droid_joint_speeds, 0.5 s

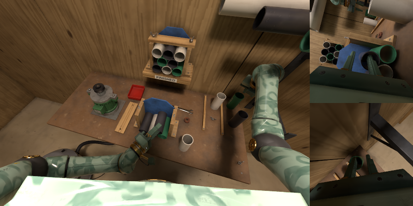R joints 38 14 12 69 22 -98 56, 581 -474 150, 33 -32 -89, -69 -73 0, 28. L joints 24 30 -88 92 -81 -51 51, 374 0 102, 77 -64 0, 0 0 -100, 36. Torso joints 416. Base. Head 3 54. Camera 115 4 663, 59 3 -81, 5 -100 0

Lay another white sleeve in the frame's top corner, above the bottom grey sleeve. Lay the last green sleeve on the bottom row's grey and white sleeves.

[0.00, 0.00, 0.00, -0.01, 0.00, 0.01, 0.00, 0.74, -0.09, 0.14, 0.01, 0.44, 0.54, 0.13, -0.51, 0.67, 0.001, 0.000, 0.000, 0.000, 0.00, 0.00]
